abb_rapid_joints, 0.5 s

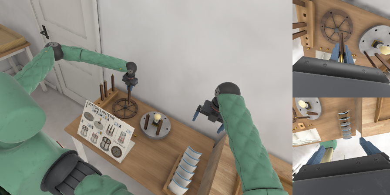R joints 3 113 10 115 115 -91 26, 570 -552 1349, 0 0 -100, 0 -100 0, 110. L joints 91 28 -100 91 -89 80 64, 833 38 1027, 0 0 -100, 3 -100 0, 15. Torso joints 771. Base. Camera 2 -463 1981, 63 26 -73, 49 -86 11
T_ROB_R: MoveAbsJ [3.0,112.6,9.5,114.8,115.5,-91.1,26.4], vmax, fine, tool0;
T_ROB_R: g_MoveTo 110.0;
T_ROB_L: MoveAbsJ [91.3,27.8,-100.2,90.9,-89.3,80.1,64.4], vmax, fine, tool0;
T_ROB_L: g_MoveTo 15.0;
Set_torso [771.1];
Set_base [0.0,0.0,0.0];

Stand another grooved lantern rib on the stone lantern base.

T_ROB_R: MoveAbsJ [3.0,112.7,9.6,114.9,115.5,-91.1,26.5], vmax, fine, tool0;
T_ROB_L: MoveAbsJ [90.2,17.5,-99.1,87.1,-89.8,80.6,72.8], vmax, fine, tool0;
T_ROB_L: g_MoveTo 0.0;
